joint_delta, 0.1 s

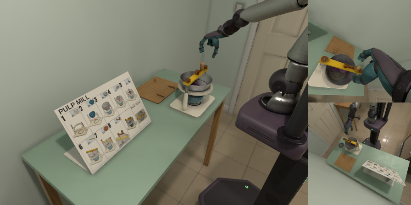R joints 1 -7 -6 123 11 21 -19, 463 -27 340, 12 -4 -99, 99 3 11, 60, tips 15 9 124, 23 84 126, 7 84 125, -10 40 66, -21 39 60. Torso joints 725. Base. Camera -158 860 719, 64 -53 -56, -64 -77 1

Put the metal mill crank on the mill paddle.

R523450515506476531559499t500500500i500500500m500500500r500500500l500500500 B500500500
